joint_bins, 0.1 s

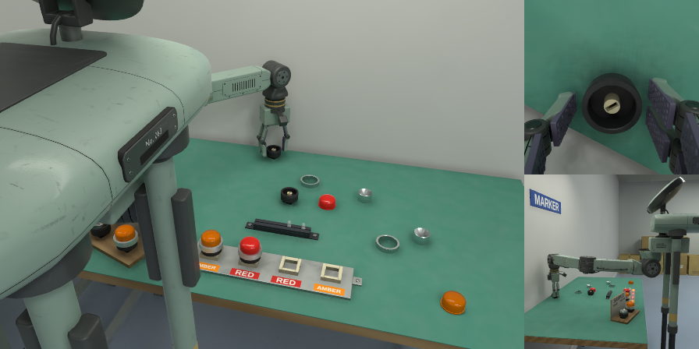R joints -19 94 92 61 86 90 106, 869 -131 34, 0 0 -100, -54 84 0, 62. Torso joints 605. Base. Camera -377 -400 716, 83 20 -52, 24 -97 1

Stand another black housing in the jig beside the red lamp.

128 128 128 128 128 128 128 84 128 128 128 128
